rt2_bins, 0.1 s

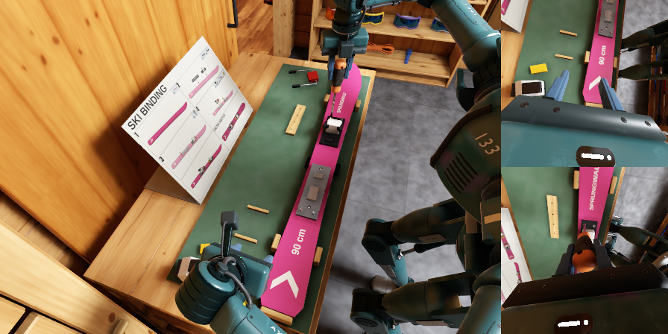R 415 -244 215, 0 -1 -100, -94 -34 1, 33. L 462 316 168, -2 -62 -79, -100 4 0, 56. Base. Camera 338 536 745, 28 -57 -77, -93 -36 -7

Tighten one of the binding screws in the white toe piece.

0 128 128 128 127 127 168 255 128 128 128 128 128 128 125 128 128 128
